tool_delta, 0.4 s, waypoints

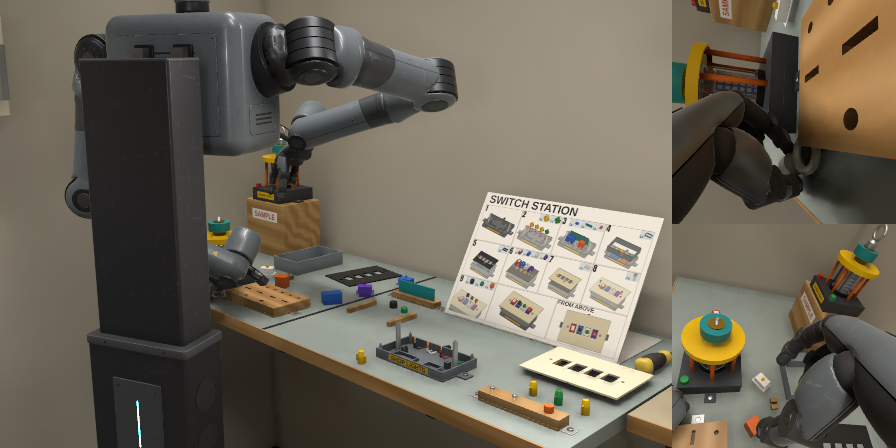R -146 327 1858, -25 97 -6, -22 0 98, 39, tips 17 9 123, 27 84 125, 6 44 75, -13 40 67. L -317 559 1805, -64 75 15, -7 14 -99, 9, tips 16 -29 124, 25 -65 125, 6 -44 75, -13 -40 67. Base. Camera 581, 0 21 98, 100 1 0

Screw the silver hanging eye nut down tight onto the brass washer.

R500500500500500500499t500500500i500499500m500500501r500500500 L498499497500500500491t502481493i498519493m500500495r500500495 B500500500
